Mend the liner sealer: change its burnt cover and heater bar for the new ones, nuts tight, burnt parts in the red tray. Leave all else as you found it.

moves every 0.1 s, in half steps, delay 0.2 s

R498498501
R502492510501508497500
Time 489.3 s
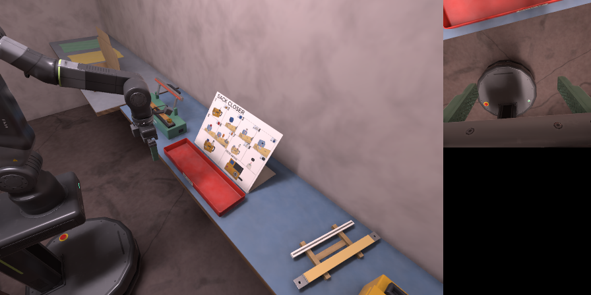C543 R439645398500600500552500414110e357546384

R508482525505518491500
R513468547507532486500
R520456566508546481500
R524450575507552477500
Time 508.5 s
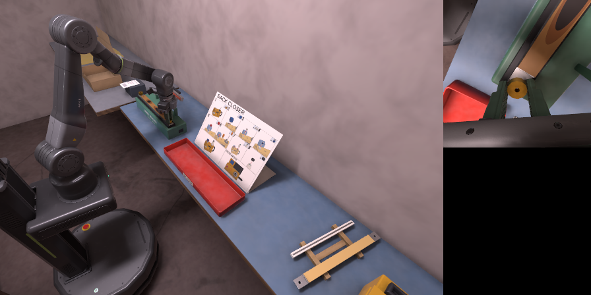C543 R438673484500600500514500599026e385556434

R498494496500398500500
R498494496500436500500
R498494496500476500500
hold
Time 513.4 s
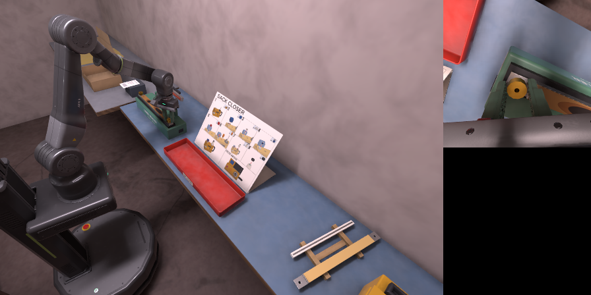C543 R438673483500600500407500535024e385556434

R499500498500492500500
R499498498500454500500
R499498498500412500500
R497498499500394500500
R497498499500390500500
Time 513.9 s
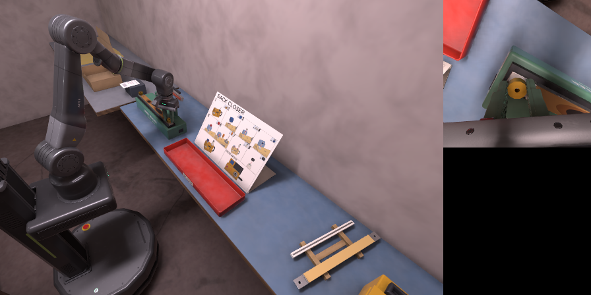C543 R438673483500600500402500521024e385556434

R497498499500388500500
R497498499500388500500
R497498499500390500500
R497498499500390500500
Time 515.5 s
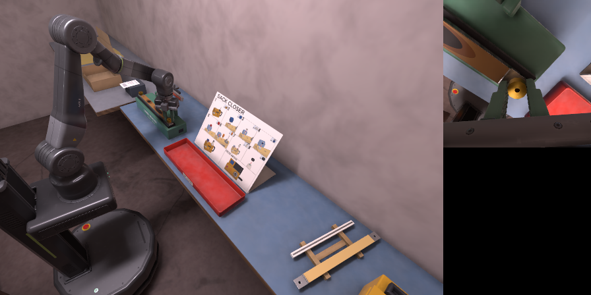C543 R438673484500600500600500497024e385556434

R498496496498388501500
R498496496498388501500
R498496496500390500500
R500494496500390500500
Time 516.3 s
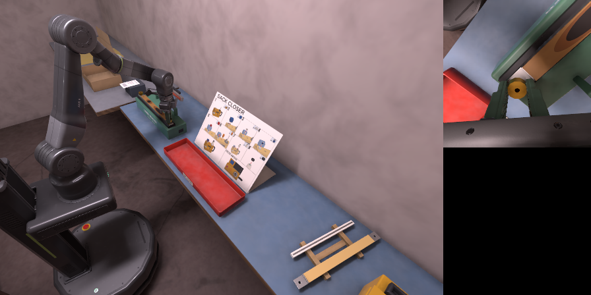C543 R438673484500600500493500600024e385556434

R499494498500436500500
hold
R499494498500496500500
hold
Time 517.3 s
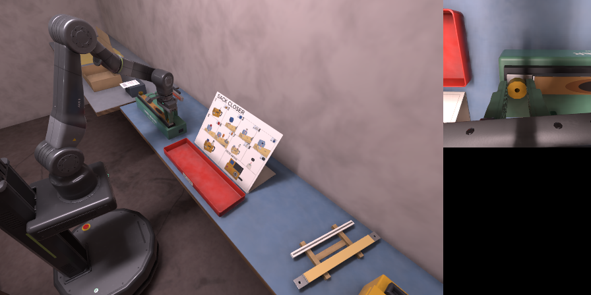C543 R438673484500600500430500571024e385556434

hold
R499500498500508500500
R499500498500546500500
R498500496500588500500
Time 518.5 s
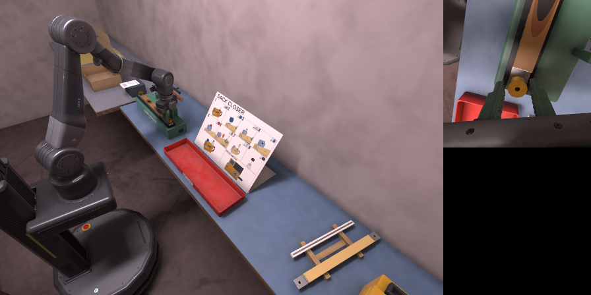C543 R438672484500600500557500582034e385556434

R498498496500610500500
R499498498500610500500
R499498498500610500500
R499500498500610500500
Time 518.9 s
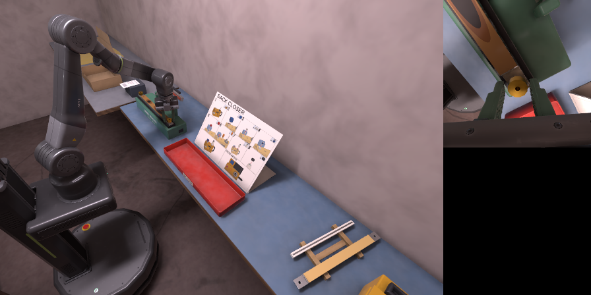C543 R438672483500600500599500513034e385556434

R497500499500612500500
R497498499500612500500
R499498498500610500500
R499498498500610500500
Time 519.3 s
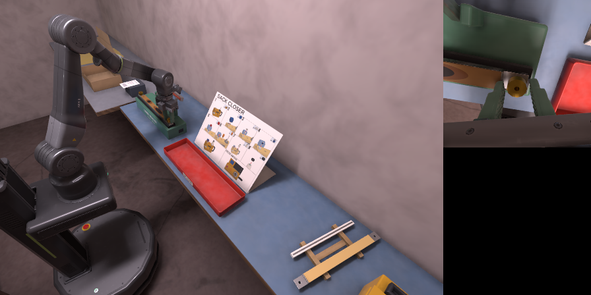C543 R438673484500600500576500435034e385556434

R499500498500610500500
R499498498500610500500
R499498498502610499500
R499498498502612499500
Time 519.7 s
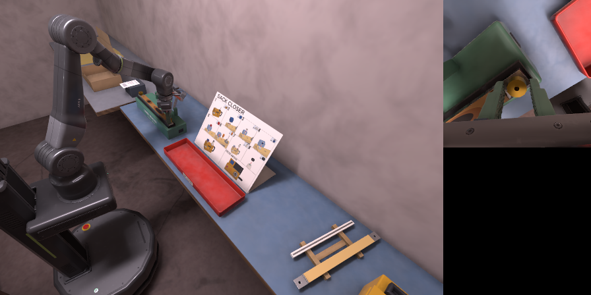C543 R438673484500600500503500400034e385556434

R499500498500612500500
R499500498500610500500
R499498498500610500500
R499498498500610500500
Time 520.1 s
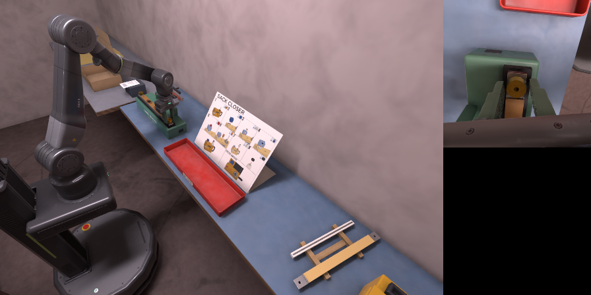C543 R438673484500600500427500431034e385556434

R499498498500610500500
R499500498500604500500
R499498498502564499500
R499498498502522499500
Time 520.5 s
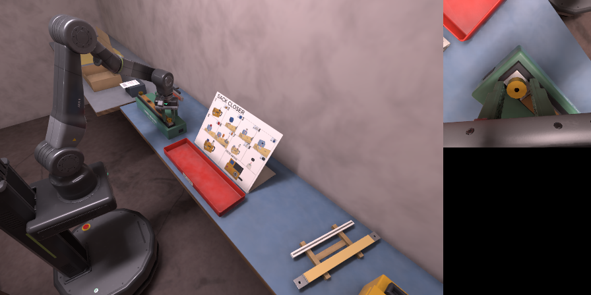C543 R438673484500600500400500507034e385556434

hold
R499500498500500500466
hold
hold
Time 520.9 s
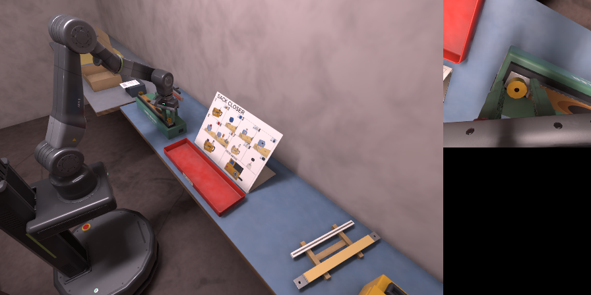C543 R438673484500600500407500536034e385556434

hold
hold
hold
R498498496500492500500
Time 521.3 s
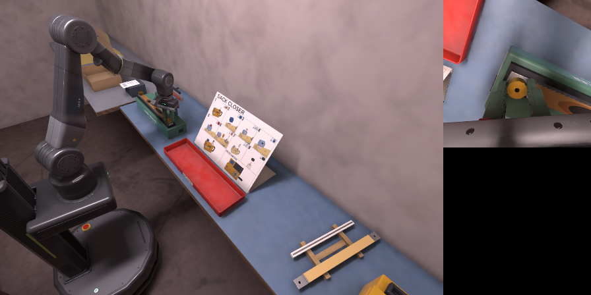C543 R438673484500600500407500536026e386556434

R498498496500454500500
R498496496500412500500
R497496499500394500500
R497496499500390500500
R497496499500388500500
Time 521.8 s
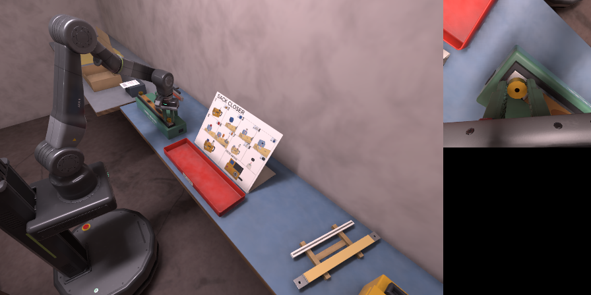C543 R438673484500600500400500502026e385556434

R496496497500388500500
R496496497500388500500
R496496497500388500500
R496496497500388500500
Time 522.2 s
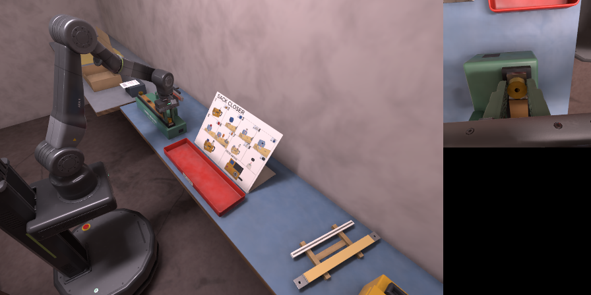C543 R438673484500600500431500428026e385556434

R496496497500390500500
R496496497500390500500
R496496497500388500500
R496494497500388500500
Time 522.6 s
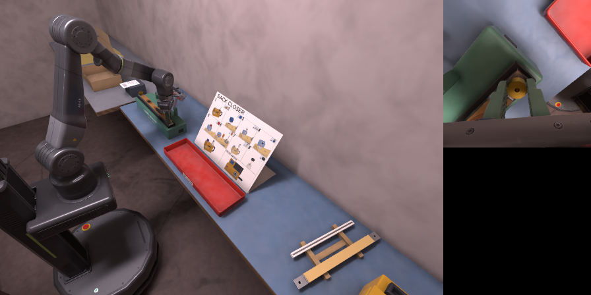C543 R438673484500600500507500400026e385556434

R496494497500388500500
R496494497500388500500
R496494497501390502500
R496494497501390502500
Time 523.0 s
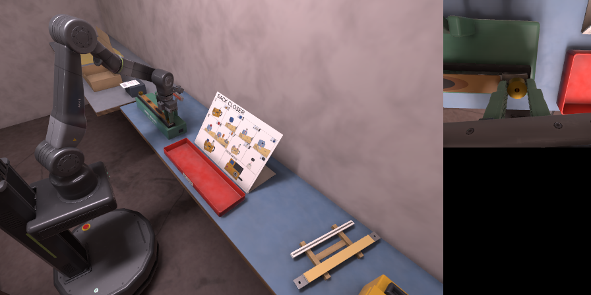C543 R438673484500600500579500439026e385556434

R496494497500388500500
R498494496500388500500
R498494496500388500500
R498494496500388500500
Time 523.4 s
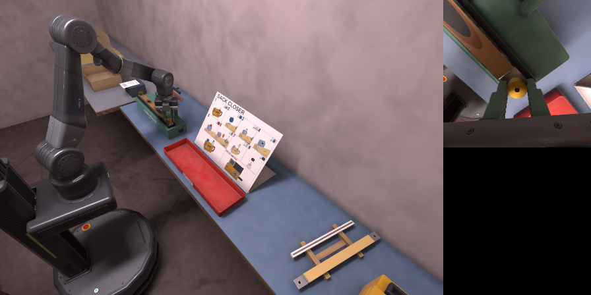C543 R438673484500600500598500518026e385556434

R498494496500390500500
R498494496500390500500
R498494496500388500500
R498492496500388500500
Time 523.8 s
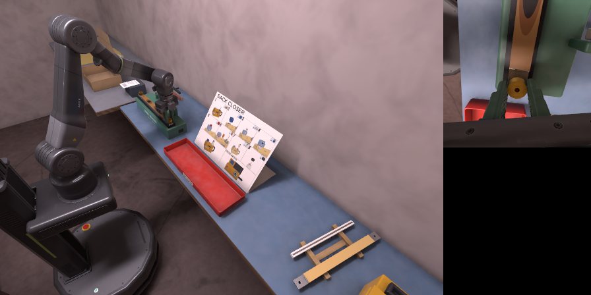C543 R438673484500600500553500585026e385556434

R498492496500388500500
R498492496500388500500
R498492496500396500500
R498492496500436500500
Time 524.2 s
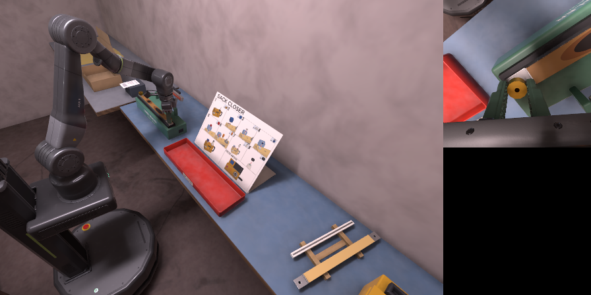C543 R438673484500600500472500596026e385556434

R498492496500478500500
hold
hold
R498492496500500500510
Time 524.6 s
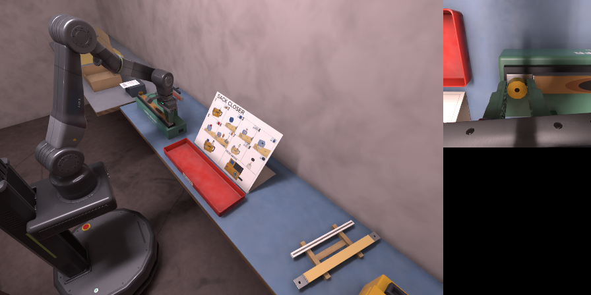C543 R438673484500600500430500571026e385556434

R498492496500500500508
hold
hold
R499494498
hold
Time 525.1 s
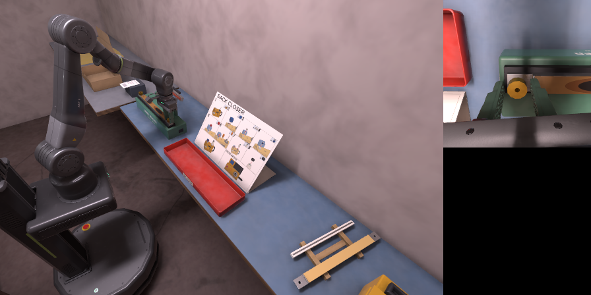C543 R438672483500600500430500571036e385556434

R499500498500524500500
R499500498500568500500
R499500498500598500500
R499500498500608500500
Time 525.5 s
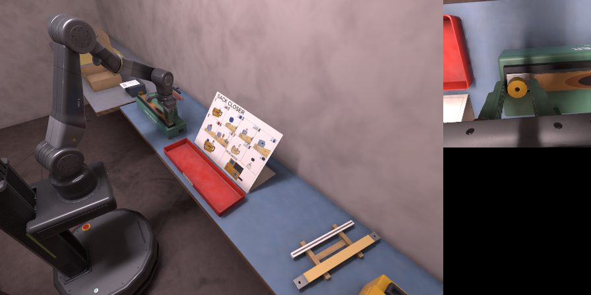C543 R438672484500600500441500580034e385556434

R499498498500608500500
R499498498500608500500
R499500498500608500500
R497500499500608500500
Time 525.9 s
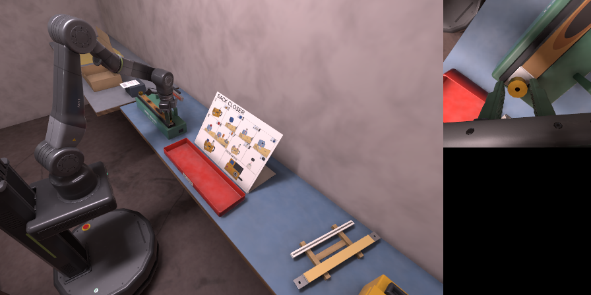C543 R438672484500600500517500599034e385556434

R497498499500608500500
R499498498500608500500
R499498498500608500500
R498500496500608500500
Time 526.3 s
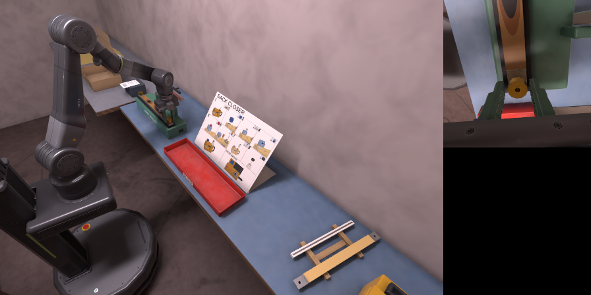C543 R438672484500600500583500555034e385556434

R498500496500608500500
R499500498500608500500
R500498500500584500500
R499498498500542500500
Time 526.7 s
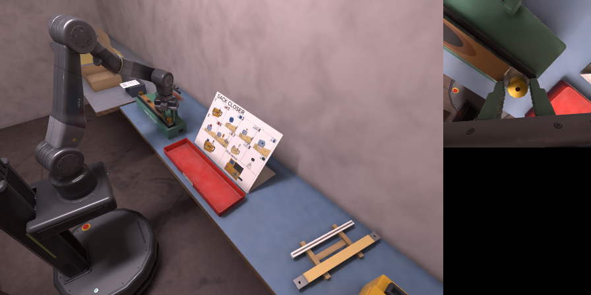C543 R438673484500600500597500477034e385556434

hold
hold
R499498498500498500466
hold
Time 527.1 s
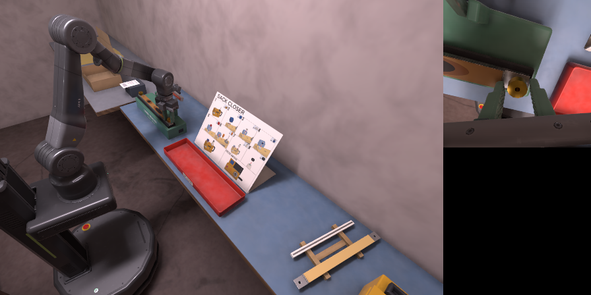C543 R438673484500600500587500450034e385556434

hold
hold
hold
hold
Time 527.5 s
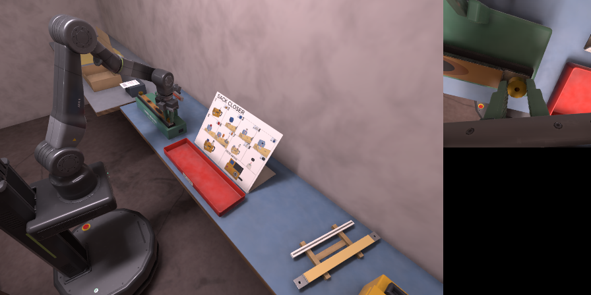C543 R438673484500600500587500451024e385556434

R499498498500478500500
R499498498500438500500
R499498498502410499500
R497498499500402500500
R497496499500402500500
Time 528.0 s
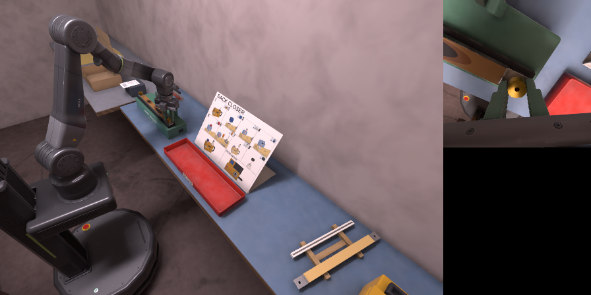C543 R438673484500600500598500479024e386556434

R497496499501402502500
R497496499501400502500
R497496499500400500500
R497496499500402500500
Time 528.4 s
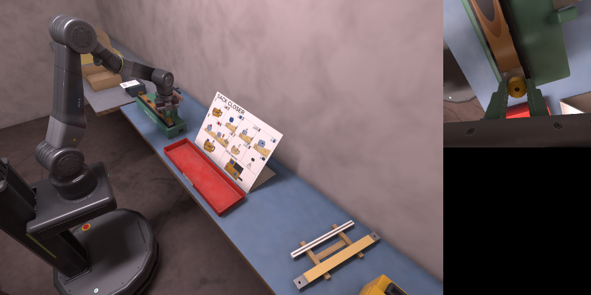C543 R438673484500600500586500551024e385556434

R497496499501402502500
R496494497500400500500
R496494497500400500500
R496494497501400502500
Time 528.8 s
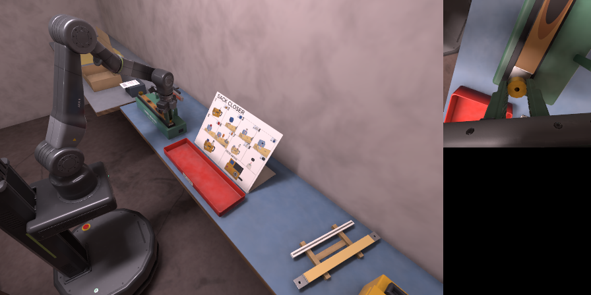C543 R438673484500600500528500596024e385556434

R496494497500402500500
R496494497500424500500
R498494496500462500500
hold
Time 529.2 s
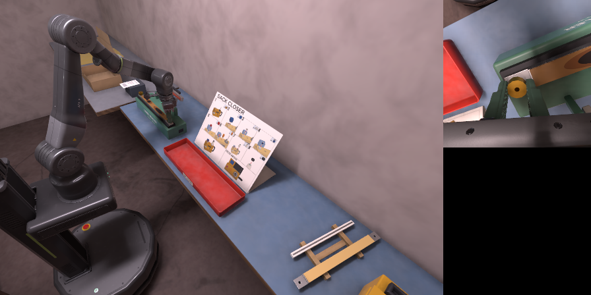C543 R438672484501600500457500590024e385556434

hold
R500484500
R508474503
R530484517
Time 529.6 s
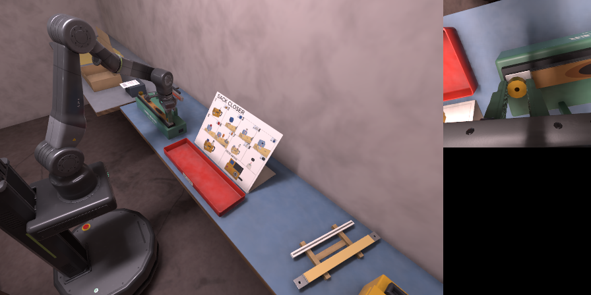C543 R438672484501600500449500586024e385556434

R550504527
R545530525
R527546516
R512542506500500500500
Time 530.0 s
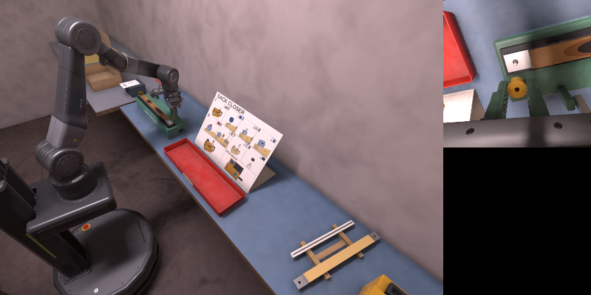C543 R446670488500600500449500586024e388558436

R502528499
R498512496
hold
R499500498
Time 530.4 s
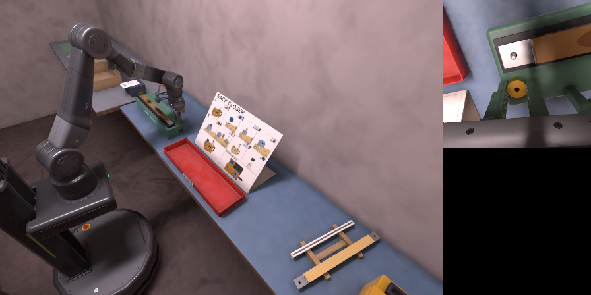C543 R448679490500600500449500586024e393563441

hold
R499500498500500500511
hold
hold
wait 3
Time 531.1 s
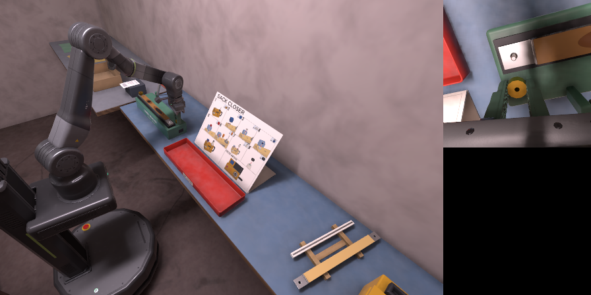C543 R448679489500600500449500586027e393563442

R499494498500500500507
R497474499500504500500
R493454503500512500500
R476446514502542499500
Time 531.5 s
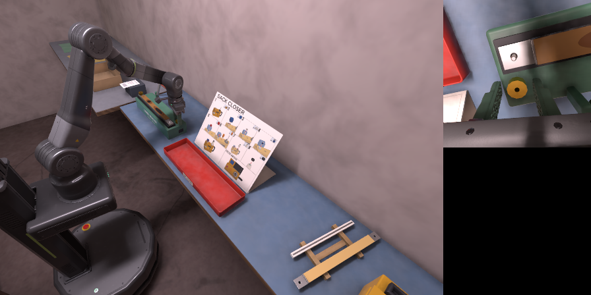C543 R448678489500600499449501586042e393563442

R459448526502574499500
R447460532500594500500
R444476535500602500500
R443486538500604500500
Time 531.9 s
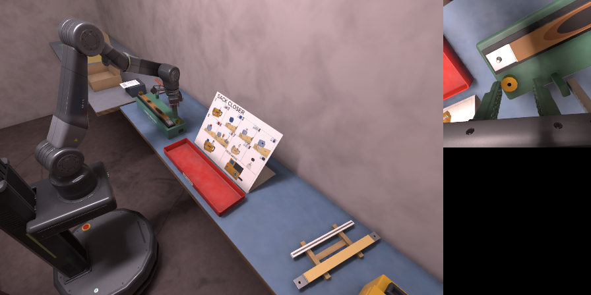C543 R443668493500600500478500597042e388559438

R443490538500606500500
R442492536501606502500
R445494537501606502500
R445494539500606500500
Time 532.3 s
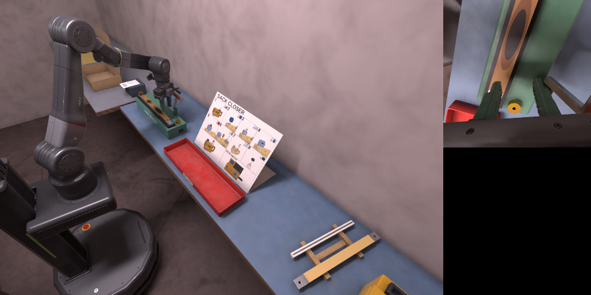C543 R431665501501600499553500585042e381558440

R446496541500606500500
R449496542500606500500
R450496544501606502500
R450496544503606501500
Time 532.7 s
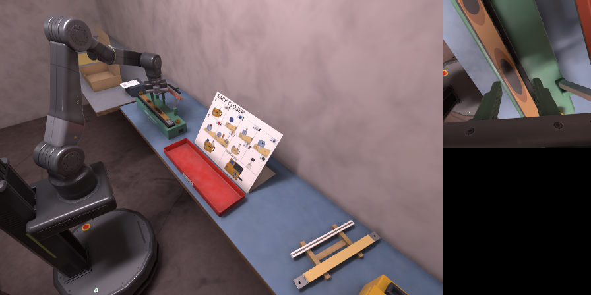C543 R419664511500600499598500522042e376558443

R453494545502606499500
R453494546500606500500
R453496546501606502500
R453496546501606502500
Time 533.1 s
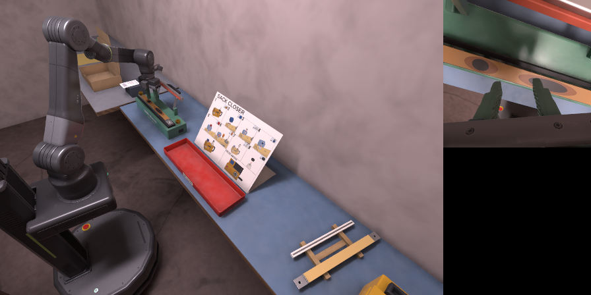C543 R409663521500600500584500445042e372560448

R456494547500608500500
R455496550500606500500
R455496550502606499500
R457496549502606499500
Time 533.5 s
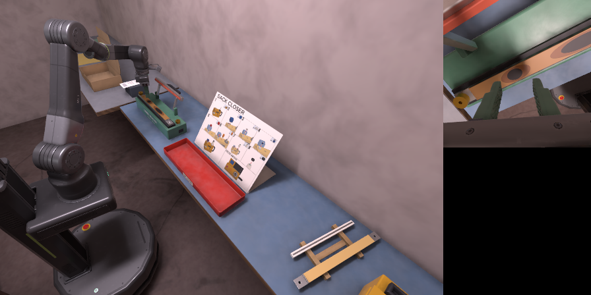C543 R399662532500600500518500402042e368564454

R458494551500606500500
R458494551500606500500
R460496550502602499500
R468496540503582501500
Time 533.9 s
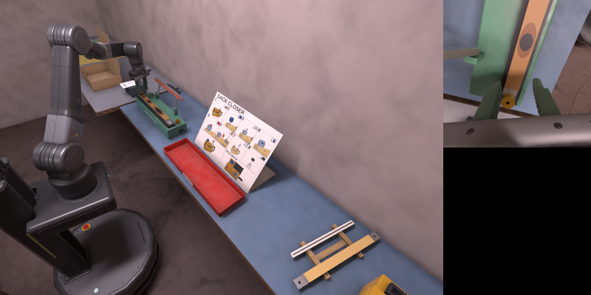C543 R389662544500600499442500418042e364569461

R477496526503558501500
R488496512500532500500
hold
hold
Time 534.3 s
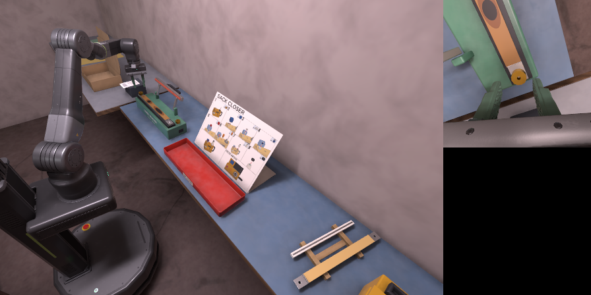C543 R382661553500600500406500467042e361574467

hold
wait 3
R500496496
hold
hold
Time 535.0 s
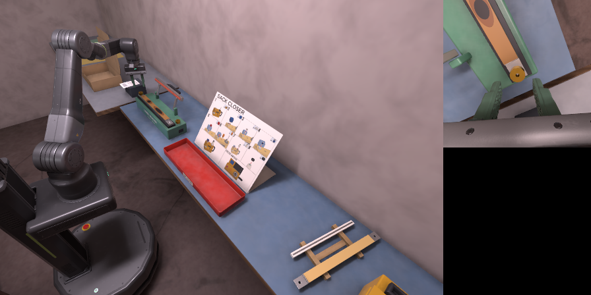C543 R382661553500600500404500471042e360575467

hold
R499514498
R499532498
R498544496
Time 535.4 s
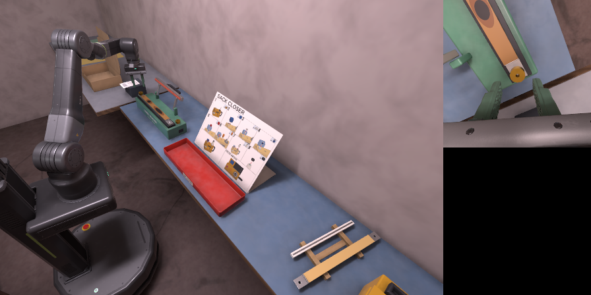C543 R382661553500600500404500471042e360575467

R498546496
R499538498
R499524498
R498510496
